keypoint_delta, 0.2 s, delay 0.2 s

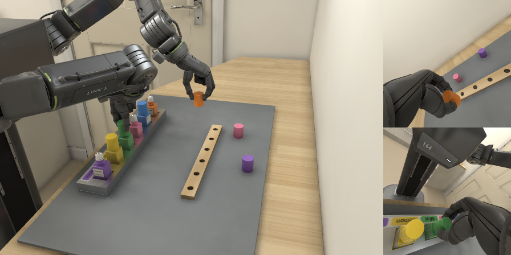R -181 400 706, 0 100 0, -54 0 84, 20, tips 12 23 104, 20 55 105, 5 55 105, -8 34 48, -18 34 44. L 8 376 811, 1 100 -1, -100 1 6, 19, tips 13 -23 104, 19 -54 105, 5 -55 105, -8 -34 48, -18 -34 44. Base. Camera 499, -1 51 86, 100 3 0

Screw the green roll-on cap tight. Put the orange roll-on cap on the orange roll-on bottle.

R500500500492499513508499488t502522492i499488496m499490496r499501499l500501499 L387485553512500496482500510t502479493i498511496m499511495r500500499l500500500 B500500500
